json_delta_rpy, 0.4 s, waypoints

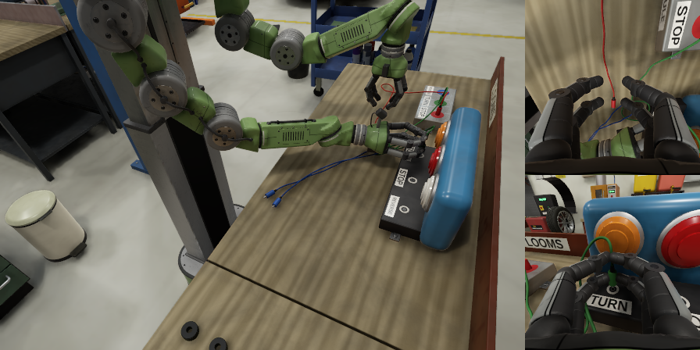R 650 162 944, 96 25 -7, 25 -97 0, 0, tips 19 -8 144, 18 3 141, -18 11 144, -18 -11 144. L 511 299 966, 0 0 -100, 100 -7 0, 26, tips 19 21 147, 18 -21 146, -18 -21 146, -18 21 146. Base. Camera 651 -608 1513, -42 59 -69, 87 48 -11

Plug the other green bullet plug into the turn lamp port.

{"right": {"position": {"x": 0.0, "y": 0.4, "z": -9.1}, "rotation": {"roll": -0.1, "pitch": -0.2, "yaw": 0.0}, "thumb": {"thumb_x": 0.0, "thumb_y": 24.9, "thumb_z": -15.3}, "index": {"index_x": 0.0, "index_y": -30.5, "index_z": -22.3}, "middle": {"middle_x": 0.0, "middle_y": -38.5, "middle_z": -26.7}, "ring": {"ring_x": 0.0, "ring_y": 39.8, "ring_z": -27.3}}, "left": {"thumb": {"thumb_x": -0.5, "thumb_y": 0.8, "thumb_z": -0.8}, "index": {"index_x": 0.0, "index_y": -0.6, "index_z": 0.0}, "middle": {"middle_x": 0.0, "middle_y": -0.3, "middle_z": -0.1}, "ring": {"ring_x": 0.0, "ring_y": 0.3, "ring_z": 0.1}}}
